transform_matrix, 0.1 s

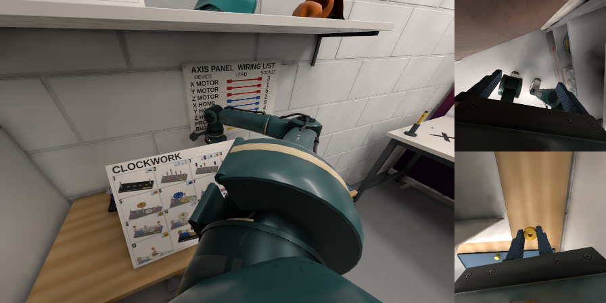R 270 -595 887, 0 0 -100, 76 -65 0, 24. L 292 112 665, 10 -6 -99, 13 -99 7, 110. Base. Head -72 34. Camera 56 -84 1312, 25 -79 -57, -95 -31 0
right matrix: 0.654 0.757 0.000 0.270 0.757 -0.654 -0.001 -0.595 -0.001 0.000 -1.000 0.887; gripper: 0.024
left matrix: 0.986 0.133 0.103 0.292 0.139 -0.989 -0.056 0.112 0.095 0.069 -0.993 0.665; gripper: 0.110
base: 0.000 0.000 0.000
head: -1.260 0.601

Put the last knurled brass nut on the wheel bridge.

right matrix: 0.647 0.762 0.000 0.273 0.762 -0.647 -0.001 -0.593 -0.001 0.000 -1.000 0.894; gripper: 0.000
head: -1.258 0.601
